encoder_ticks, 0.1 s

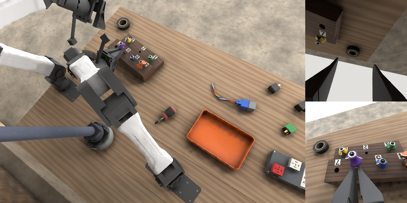R joints 80 43 79 43 146 -108, 307 152 87, 84 0 -55, 0 -100 1, 7. L joints -1 -23 126 44 90 6, 327 300 123, 55 1 -84, -10 99 -5, 75. Camera 42 -332 775, 23 32 -92, 64 -76 -10
2957,2543,2948,2532,3705,815,7,2040,1788,3482,2544,3076,2117,75

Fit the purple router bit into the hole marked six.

2957,2543,2950,2531,3707,816,2,2040,1788,3482,2544,3076,2117,75
